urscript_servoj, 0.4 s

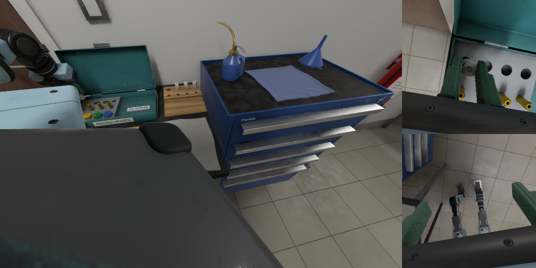R joints 155 20 -84 73 -63 115 -120, 499 -117 346, 1 0 -100, 0 -100 0, 110. L joints 110 146 -83 100 91 -68 21, 47 775 89, 17 35 -92, 91 -42 0, 19. Torso joints 356. Base. Head 54 49. Camera 177 64 394, 38 54 -75, 81 -58 0
servoj([2.6967, 0.3574, -1.4581, 1.2673, -1.1068, 2.0066, -2.0952]) # right
rq_move(0) # right
servoj([1.9264, 2.5525, -1.4472, 1.7487, 1.5833, -1.1876, 0.3697]) # left
rq_move(212) # left
set_torso([0.356])
set_base([0.000, 0.000, 0.0000])
set_head([0.9503, 0.8516])

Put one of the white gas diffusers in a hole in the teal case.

servoj([1.9373, 2.5521, -1.4761, 1.7536, 1.5684, -1.1667, 0.3744]) # left
rq_move(223) # left
set_base([0.000, 0.000, 0.0002])
